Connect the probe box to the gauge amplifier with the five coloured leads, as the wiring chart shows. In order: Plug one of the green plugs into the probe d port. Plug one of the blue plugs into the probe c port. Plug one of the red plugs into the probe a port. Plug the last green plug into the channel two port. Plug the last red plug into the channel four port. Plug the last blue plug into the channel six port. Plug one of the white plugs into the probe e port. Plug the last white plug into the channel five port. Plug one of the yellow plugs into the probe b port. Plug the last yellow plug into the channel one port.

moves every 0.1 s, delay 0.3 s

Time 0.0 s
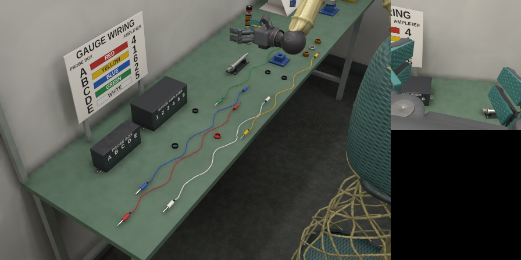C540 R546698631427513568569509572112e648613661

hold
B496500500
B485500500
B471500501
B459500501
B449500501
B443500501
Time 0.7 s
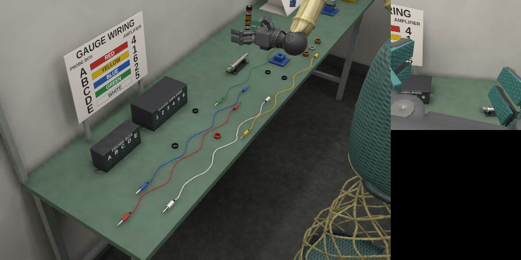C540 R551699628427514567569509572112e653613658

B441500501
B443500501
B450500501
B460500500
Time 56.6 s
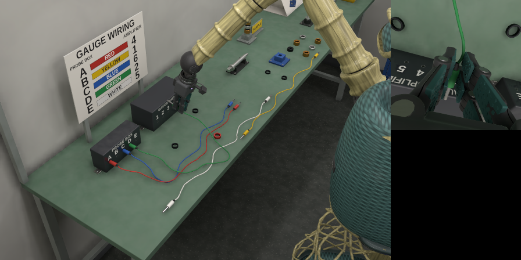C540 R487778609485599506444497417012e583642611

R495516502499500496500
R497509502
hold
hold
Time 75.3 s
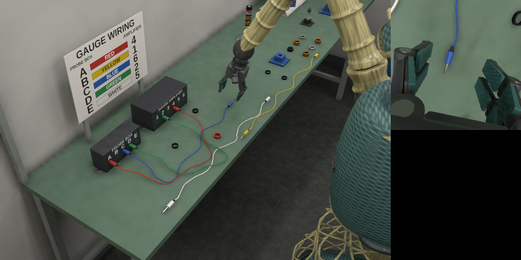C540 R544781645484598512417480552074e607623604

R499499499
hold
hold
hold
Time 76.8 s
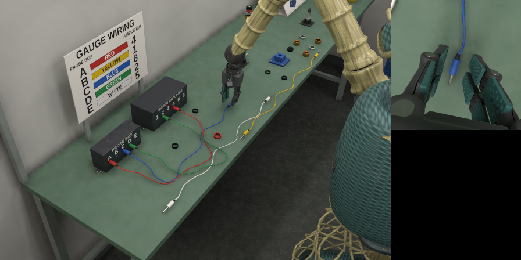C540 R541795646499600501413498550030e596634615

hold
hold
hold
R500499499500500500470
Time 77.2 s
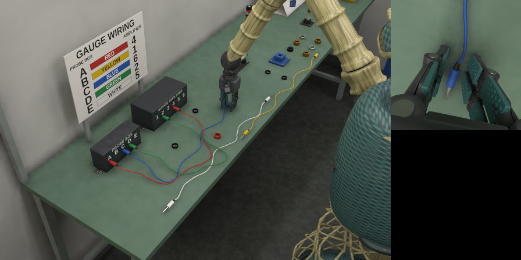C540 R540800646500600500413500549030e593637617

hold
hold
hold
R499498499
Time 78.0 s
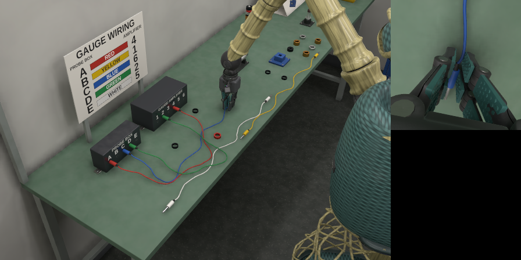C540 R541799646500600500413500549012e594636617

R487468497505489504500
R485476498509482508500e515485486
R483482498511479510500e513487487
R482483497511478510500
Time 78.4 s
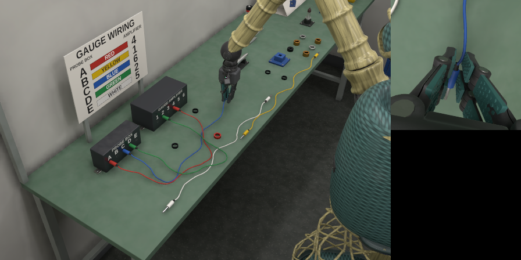C540 R538784645497600502410497544012e602628610

R480485495511478510500
R479488494510478509500
R481492494508477506500
R483495494506476501500
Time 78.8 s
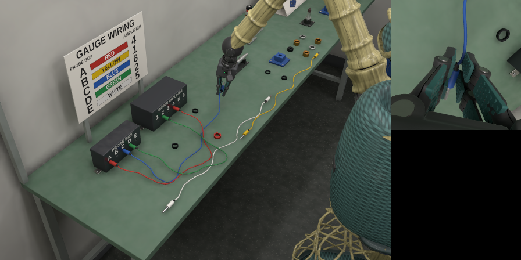C540 R530776644481597515403479512012e606623604

R485499494504476497500
R486502494503476494500
R487505493503475492500
R487507492503475492500e500516531
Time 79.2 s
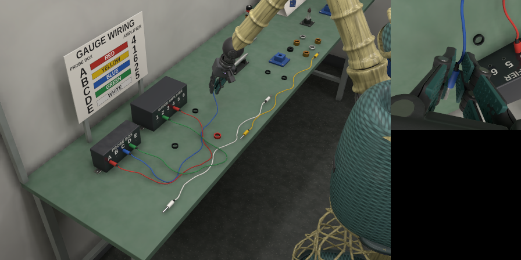C540 R522773642470594517406475476012e608624608

R487508493503475492500
R488509494503476492500
R489510495502476492500
R489512496501478492500
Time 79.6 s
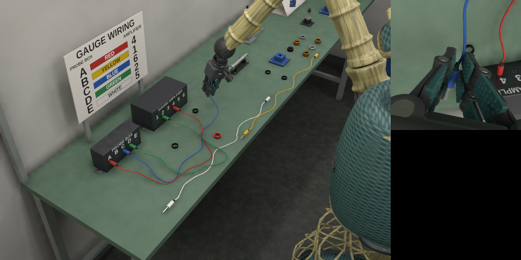C540 R516776639476597511420487442012e607630620

R485520500498486491500
R482528503496495489500e472537524
R483528504495499489500
R488522505496500492500
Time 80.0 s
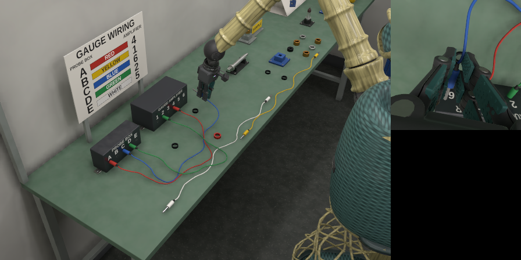C540 R511781637486599507443497418012e602640631

R495511503
hold
R500498498500500500500
hold
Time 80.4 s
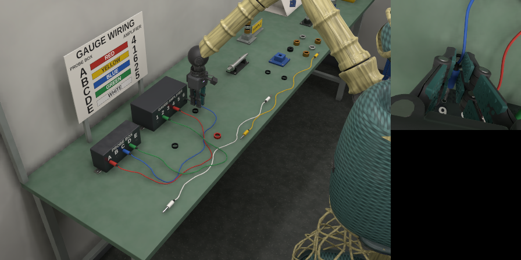C540 R505792640500600500444500417012e593652637

R500500500
hold
hold
hold
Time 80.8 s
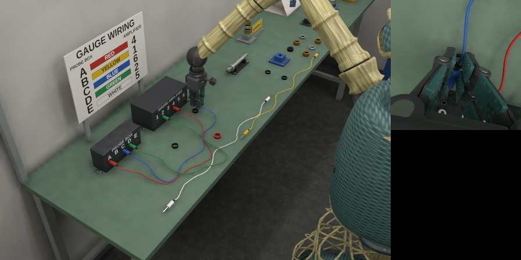C540 R505792640500600500444500417012e593652637

R498499500
R497499502
R496499502
R496500502
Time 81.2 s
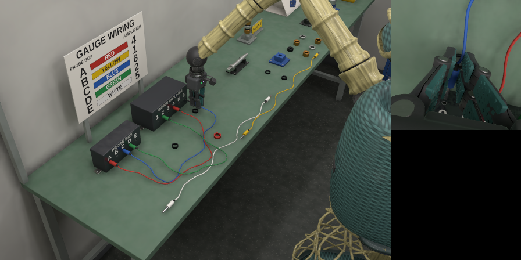C540 R505792640500600500444500417012e593652637

R496500502
R495499503
R495499503
R494500503
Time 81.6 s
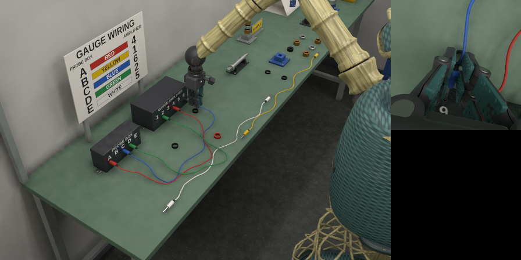C540 R503792641500600500444500417012e592654638

R495500503
R496499502
R495500503
R494500504
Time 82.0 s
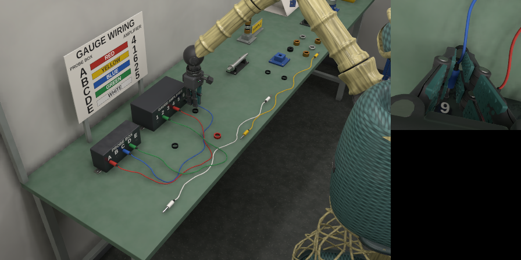C540 R501792642500600500444500417012e591655638

R494500503
R495500503
R494500504
R492500505
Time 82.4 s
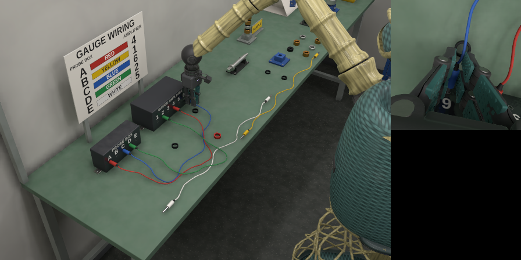C540 R500792643500600500444500417012e590656638

R491500505
R492500504
R493500504
R494500504
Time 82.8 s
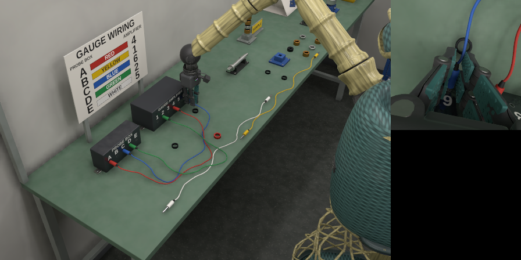C540 R498792644501600500444500417012e589657638

hold
hold
R498500501
R502500499e504497501
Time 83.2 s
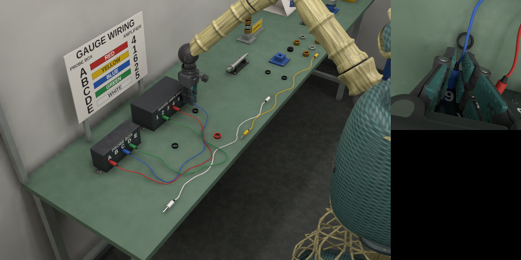C540 R497792645501600499444500417012e589658638

R502500498e503498502
hold
hold
hold
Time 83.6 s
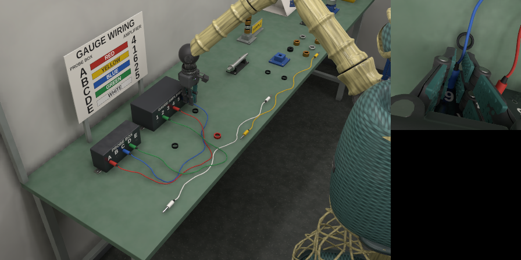C540 R497792645500600500444500417012e590657639

R501499498500500500513
R501499499
hold
R501497499
R503488497
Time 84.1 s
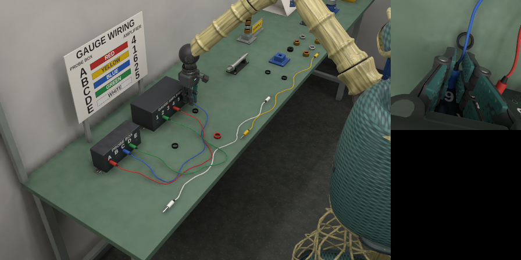C540 R497792645500600500444500417024e590657639

R505478494
R505470485501498501500
R503469474502495503500
R499476459503490507500e512476482
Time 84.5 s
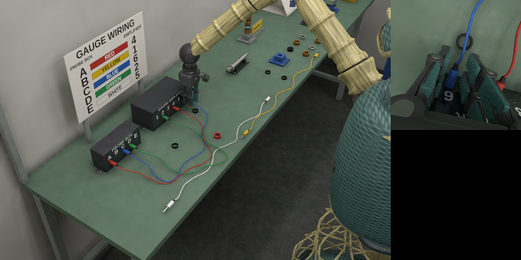C540 R498788644500600500444500417025e592654638

R495485447505485511500e507476476
R493490440506483512500
R492490438505483512500
R492492437505484512500
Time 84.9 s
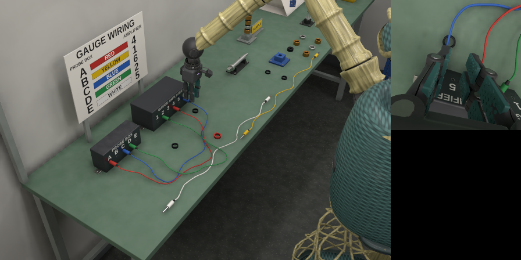C540 R498777631491600503453499412025e597643629

R493494438504485512540e493479450
R494498439504484509540e491485453
R494500439504482506540
R494503440504479503528
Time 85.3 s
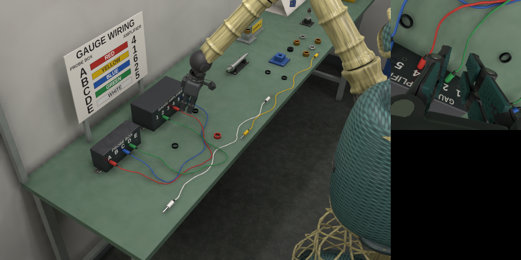C540 R494774604472596508477501403025e594632608

R495504439504476500500
R496506440504476498500e485509492
R496508439504476498500e482511491
R496509437504477499500e480512489
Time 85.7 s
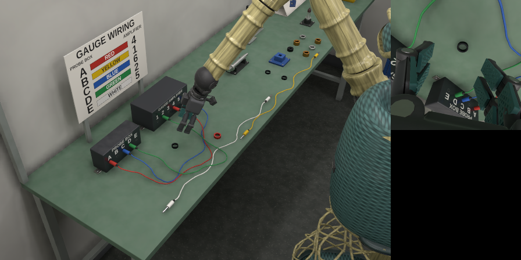C540 R492774577463593504505507400074e588630593

R496509437504477499500e479513487
R496510438504477499500e477515487
R496510438503477499500e476518487
R496509437503477499500e476520486
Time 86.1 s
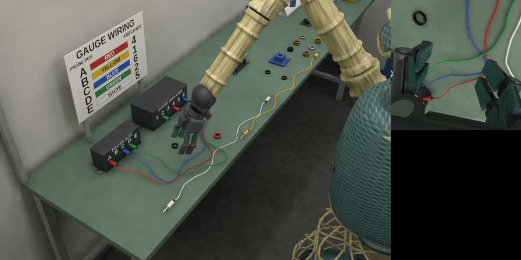C540 R490777550465594499540513409074e580635587

R497509439504478499500e476521486
R497507448503481499500e479519487
R497506460502486499500e483516490
R499503478501492500500
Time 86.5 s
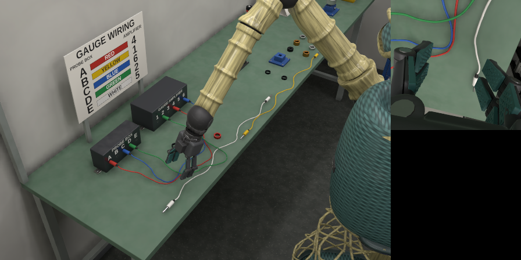C540 R487781523469595493568517429074e569643580

hold
hold
hold
hold
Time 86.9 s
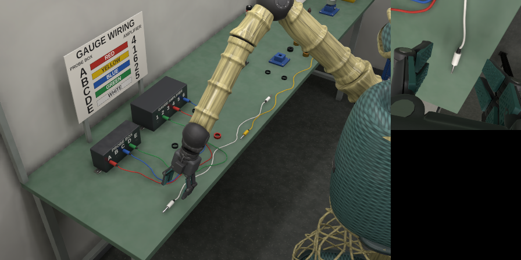C540 R486784509471595491580519443074e565647577

hold
R500500500
hold
hold
